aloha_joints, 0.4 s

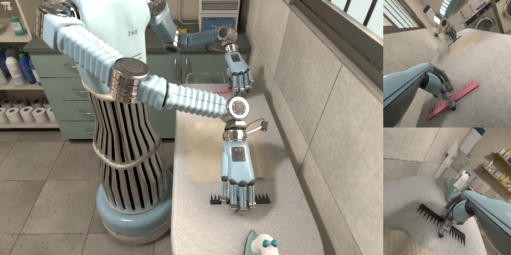R joints 80 13 -84 45 -143 81 -75, 697 -75 896, 3 -2 -100, 71 -71 3, 32, tips 17 51 128, 25 98 127, 7 99 127, -11 99 123, -27 97 106. L joints -18 34 32 120 76 -73 -40, 349 351 895, 2 -2 -100, -86 51 -3, 32, tips 16 -50 128, 25 -98 127, 7 -99 126, -11 -100 123, -28 -128 107. Torso joints 425. Camera 897 -483 1520, -53 55 -65, 72 69 1
[-0.316, 0.585, 0.560, 2.101, 1.318, -1.277, -0.699, 0.29, 0.016, -0.050, 0.128, 0.025, -0.098, 0.127, 0.007, -0.099, 0.126, -0.011, -0.100, 0.123, -0.028, -0.128, 0.107, 1.405, 0.234, -1.462, 0.791, -2.504, 1.411, -1.302, 0.29, 0.017, 0.051, 0.128, 0.025, 0.098, 0.127, 0.007, 0.099, 0.127, -0.011, 0.099, 0.123, -0.027, 0.097, 0.106, 0.425]

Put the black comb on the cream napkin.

[-0.313, 0.610, 0.586, 2.130, 1.340, -1.295, -0.659, 0.14, 0.016, -0.054, 0.128, 0.025, -0.096, 0.127, 0.007, -0.097, 0.127, -0.011, -0.093, 0.123, -0.028, -0.096, 0.106, 1.428, 0.269, -1.458, 0.852, -2.493, 1.447, -1.303, 0.14, 0.017, 0.054, 0.128, 0.024, 0.097, 0.127, 0.007, 0.097, 0.127, -0.011, 0.094, 0.123, -0.027, 0.096, 0.106, 0.425]
